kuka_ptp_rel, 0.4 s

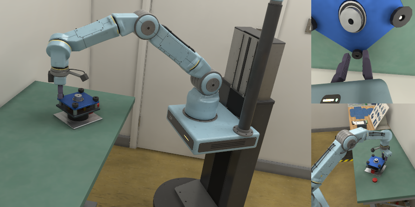R joints -2 48 0 65 -24 80 -13, 700 17 103, 0 -1 -100, 14 99 -1, 32. Torso joints 474. Base. Camera 825 1254 692, -35 -83 -44, -93 34 11

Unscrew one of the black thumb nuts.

PTP_REL {A1 0.49, A2 0.09, A3 0.26, A4 0.58, A5 0.60, A6 -0.78, A7 -0.11}
GRIP(0.0)
